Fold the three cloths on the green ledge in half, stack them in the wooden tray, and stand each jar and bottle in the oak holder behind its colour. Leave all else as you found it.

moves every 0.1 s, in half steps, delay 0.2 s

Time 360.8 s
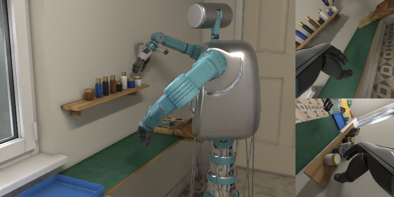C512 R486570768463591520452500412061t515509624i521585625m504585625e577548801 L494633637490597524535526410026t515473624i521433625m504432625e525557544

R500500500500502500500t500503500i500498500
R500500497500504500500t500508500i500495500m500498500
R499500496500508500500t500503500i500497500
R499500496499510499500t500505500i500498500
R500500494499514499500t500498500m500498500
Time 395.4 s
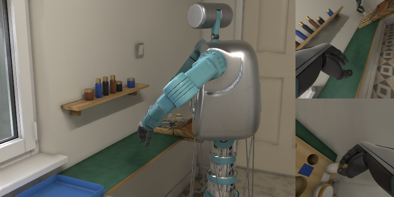C512 R533644841523594524427500569014t514528624i521555625m504560625e584542802 L494633637490597524536526410026t515473624i521433625m504432625e525556545

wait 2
Rt501511497i499497498m501493497
Rt500504499i500499499m500497499
Rt500499500i500501500m500501500
Rt500499500
Rt500498500i500502500m500502500
Rt500498500i500502500m500502500
Rt500495500i500507500m500506500
Rt500491500i500515501m500511500
Rt501494500m500509500
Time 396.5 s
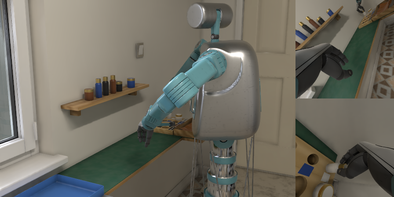C512 R533644841523594524427500569020t514525624i521558625m504563626e585542802 L494633637490597524536526410026t515473624i521433625m504432625e525556545

Rt501498500
hold
hold
Rt500501500
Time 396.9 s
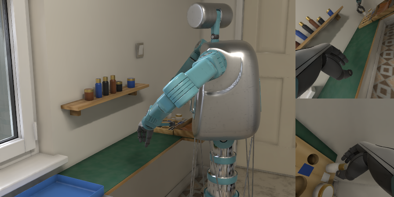C512 R533644841523594524427500569038t515520624i521572626m504573626e585542802 L494633637490597524536526410026t515473624i521433625m504432625e525556545

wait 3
R500496500 L500496500
R500484500e508490500 L500484500e507492498
R500470500e510476498 L500470500e511478497
R503456500e508462497 L501456499e513466498
R503446500e510452498 L500446500e511458497
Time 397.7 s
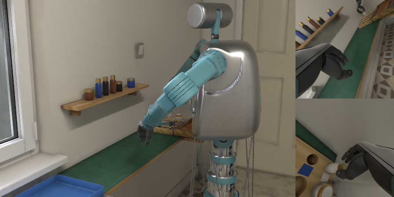C512 R533642841523594524427500569037t515521624i521572626m504573626e586539802 L494631638490597524536526410026t515473624i521433625m504432625e526554544

R500448500e508454497 L500448500e511460497
R499454499e501456499 L500454500e510462498
R500458500e491452497 L500458500e508462500
R500456500e483444495 L500456500e506462500
